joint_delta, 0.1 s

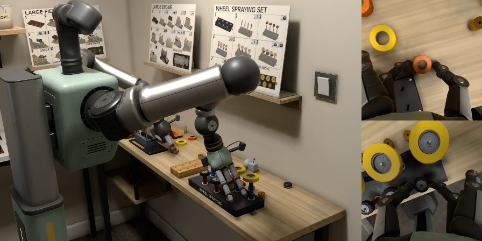R joints 118 46 -129 134 -70 -15 -75, 444 -261 79, 27 -13 -96, -38 -92 2, 32, tips 0 -26 145, 23 92 138, 0 23 147, -23 91 137. L joints 105 56 -129 111 -41 -13 -154, 570 274 19, 39 -15 -91, -39 -92 -1, 45, tips 0 33 145, 23 -102 129, 0 -30 147, -23 -103 129. Torso joints 681. Base. Camera -371 -1229 718, 52 80 -31, 83 -56 -5

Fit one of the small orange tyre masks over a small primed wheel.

R498499500497501500498485t500504499i500501499m500494498r500500500 L495498499497504498499480t500496499i500502502m500505499r500503503 B500500500
